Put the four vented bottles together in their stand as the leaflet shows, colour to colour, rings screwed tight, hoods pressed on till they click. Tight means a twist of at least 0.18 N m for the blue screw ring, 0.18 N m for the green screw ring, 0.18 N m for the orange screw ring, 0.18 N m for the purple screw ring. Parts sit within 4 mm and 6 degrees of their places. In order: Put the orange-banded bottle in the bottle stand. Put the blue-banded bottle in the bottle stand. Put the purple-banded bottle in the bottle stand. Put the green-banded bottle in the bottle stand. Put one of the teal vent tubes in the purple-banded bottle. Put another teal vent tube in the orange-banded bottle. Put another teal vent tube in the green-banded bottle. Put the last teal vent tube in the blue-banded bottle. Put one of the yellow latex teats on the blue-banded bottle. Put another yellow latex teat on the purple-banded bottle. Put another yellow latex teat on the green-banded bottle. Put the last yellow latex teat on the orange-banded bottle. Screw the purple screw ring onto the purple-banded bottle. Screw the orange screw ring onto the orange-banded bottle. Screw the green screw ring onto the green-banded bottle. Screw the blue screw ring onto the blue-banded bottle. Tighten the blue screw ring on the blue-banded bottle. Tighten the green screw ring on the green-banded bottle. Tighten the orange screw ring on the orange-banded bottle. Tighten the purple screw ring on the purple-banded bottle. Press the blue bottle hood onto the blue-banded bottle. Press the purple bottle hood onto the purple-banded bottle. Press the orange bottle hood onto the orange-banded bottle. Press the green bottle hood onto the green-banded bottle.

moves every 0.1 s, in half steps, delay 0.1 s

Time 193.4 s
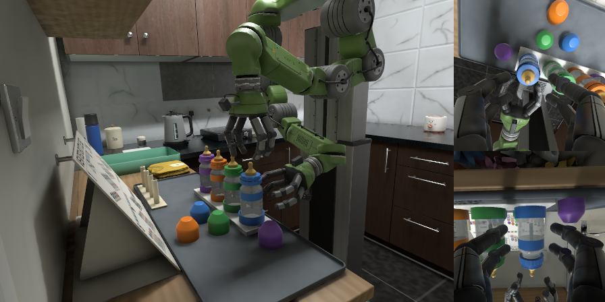C513 R524570419416528454548500412064t518460647i518540647m482540647r482460647e553527517 L512538412500600500430500572056t518536647i518464647m482465646r482535646e574498452

R497498500 L500506503
R488498496 L502524504
R473498486 L503542502
R457498477 L503556502
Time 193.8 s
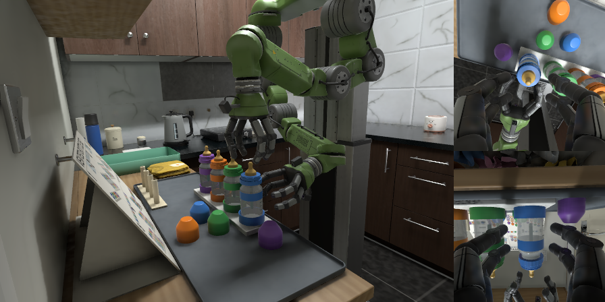C513 R523570418416528454548500413064t518460647i518540647m482540647r482460647e552527516 L512542412500600500430500572056t518536647i518464647m482465646r482535646e575501452

R454498474 L502556501
R463500479 L500546503
R479498488t500505500i500495500m500495500r500505500 L500532503t500495500i500505500m500504501r500495501
R491498498t500511500i500489500m500489500r500511500 L502520504t500489500i500511500m500510501r500490501
